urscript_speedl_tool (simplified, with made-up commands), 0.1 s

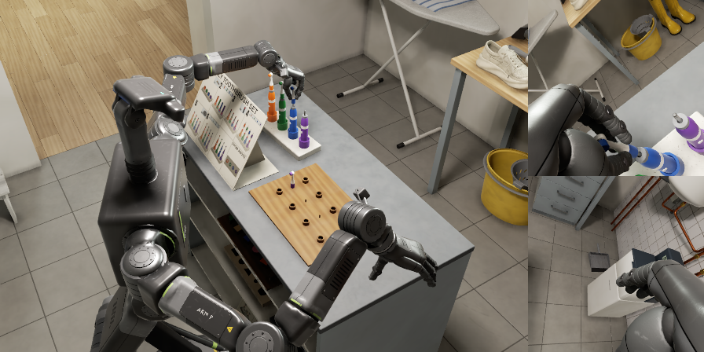R 271 1009 763, 0 100 0, 100 0 4, 96, tips 15 -12 123, 21 106 124, 4 106 125, -13 107 122, -28 104 102. L 75 1181 1698, -1 100 1, -89 0 -46, 4, tips 15 -35 124, 24 -54 126, 6 -54 125, -10 -43 56, -22 -42 51. Base. Camera 1398, -2 68 73, 100 3 0

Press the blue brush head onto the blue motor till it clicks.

right: speedl(in_tool([0.000, 0.000, 0.000, 0.00, 0.00, 0.00]), a=5)
right: rq_move(0)
right: set_thumb([0.000, 0.000, 0.000])
right: set_index([0.000, 0.000, 0.000])
right: set_middle([0.000, 0.000, 0.000])
right: set_ring([0.000, 0.000, 0.000])
right: set_little([0.000, 0.000, 0.000])
left: speedl(in_tool([0.004, 0.004, 0.039, 0.00, 0.01, -0.03]), a=5)
left: rq_move(255)
left: set_thumb([0.000, 0.000, 0.000])
left: set_index([0.000, 0.000, 0.000])
left: set_middle([0.000, 0.000, 0.000])
left: set_ring([0.000, 0.000, 0.000])
left: set_little([0.000, 0.000, 0.000])
set_base([0.000, 0.000, 0.00])
